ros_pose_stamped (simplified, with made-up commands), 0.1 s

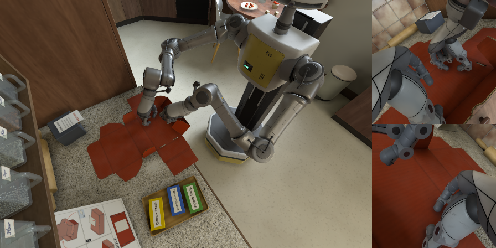R 735 -95 905, -4 5 -100, 89 47 -1, 14, tips 16 29 119, 18 71 120, 7 47 79, -11 44 70. L 656 -8 973, 8 -20 -98, -93 33 -14, 23, tips 15 -23 122, 17 -79 123, 7 -47 80, -11 -43 71. Base. Camera 845 403 1647, -29 -44 -85, -83 55 0
right_pose: {position: {x: 0.7345, y: -0.0953, z: 0.9053}, orientation: {x: -0.517, y: -0.855, z: -0.012, w: 0.028}}
right_gripper: {position: 0.0137}
right_thumb: {thumb_x: 0.0164, thumb_y: 0.0291, thumb_z: 0.1194}
right_index: {index_x: 0.0184, index_y: 0.0711, index_z: 0.1197}
right_middle: {middle_x: 0.0067, middle_y: 0.0469, middle_z: 0.0787}
right_ring: {ring_x: -0.0112, ring_y: 0.0437, ring_z: 0.0698}
left_pose: {position: {x: 0.6556, y: -0.0081, z: 0.9732}, orientation: {x: 0.568, y: -0.816, z: 0.104, w: 0.024}}
left_gripper: {position: 0.0232}
left_thumb: {thumb_x: 0.0153, thumb_y: -0.0235, thumb_z: 0.1219}
left_index: {index_x: 0.0170, index_y: -0.0787, index_z: 0.1232}
left_middle: {middle_x: 0.0070, middle_y: -0.0471, middle_z: 0.0800}
left_ring: {ring_x: -0.0108, ring_y: -0.0434, ring_z: 0.0710}
base: {forward: 0.0000, left: 0.0000, turn_left: 0.000}

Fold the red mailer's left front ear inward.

right_pose: {position: {x: 0.7334, y: -0.0960, z: 0.8937}, orientation: {x: -0.517, y: -0.856, z: -0.007, w: 0.030}}
right_gripper: {position: 0.0229}
right_thumb: {thumb_x: 0.0154, thumb_y: 0.0232, thumb_z: 0.1220}
right_index: {index_x: 0.0172, index_y: 0.0778, index_z: 0.1232}
right_middle: {middle_x: 0.0067, middle_y: 0.0471, middle_z: 0.0781}
right_ring: {ring_x: -0.0112, ring_y: 0.0437, ring_z: 0.0699}
left_pose: {position: {x: 0.6273, y: -0.0042, z: 0.9766}, orientation: {x: 0.600, y: -0.786, z: 0.150, w: -0.011}}
left_gripper: {position: 0.0241}
left_thumb: {thumb_x: 0.0153, thumb_y: -0.0232, thumb_z: 0.1219}
left_index: {index_x: 0.0171, index_y: -0.0780, index_z: 0.1232}
left_middle: {middle_x: 0.0070, middle_y: -0.0471, middle_z: 0.0801}
left_ring: {ring_x: -0.0108, ring_y: -0.0434, ring_z: 0.0711}
base: {forward: 0.0000, left: -0.0001, turn_left: 0.000}
